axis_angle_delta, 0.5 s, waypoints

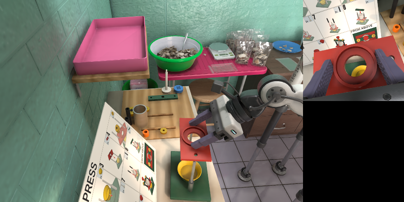R 733 106 230, 70 -22 -68, -31 -95 -1, 70. Base. Camera 919 444 678, -15 -74 -65, -97 23 -5

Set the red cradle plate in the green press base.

position: 0.0 0.1 -1.3; rotation: 0.58 -0.74 0.34 0.1; gripper: 6.1
base: 0.0 0.0 0.0
